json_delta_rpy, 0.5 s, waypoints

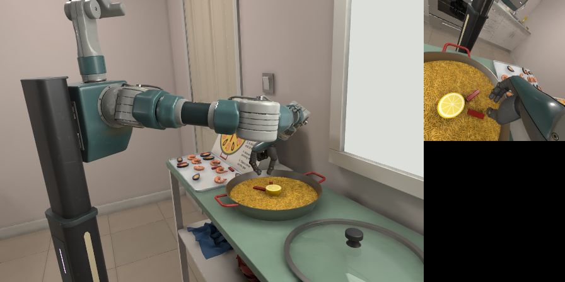R 418 -363 77, -1 1 -100, -39 92 1, 17, tips 15 30 125, 24 62 125, 6 63 125, -10 42 57, -22 41 51. Base. Camera -451 -848 475, 75 61 -27, 61 -79 -7

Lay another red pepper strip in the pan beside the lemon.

{"arm": {"position": {"x": 23.2, "y": 196.9, "z": 5.4}, "rotation": {"roll": -0.3, "pitch": 0.3, "yaw": -24.6}, "grip": 0.20, "thumb": {"thumb_x": 0.1, "thumb_y": 0.2, "thumb_z": 0.1}, "index": {"index_x": 0.0, "index_y": 0.8, "index_z": 0.0}, "middle": {"middle_x": 0.0, "middle_y": 0.0, "middle_z": 0.1}, "ring": {"ring_x": 0.1, "ring_y": -1.8, "ring_z": 8.0}, "little": {"little_x": 0.6, "little_y": -1.7, "little_z": 7.5}}, "base": {"forward": 0.0, "left": 0.1, "turn_left": 0.0}}
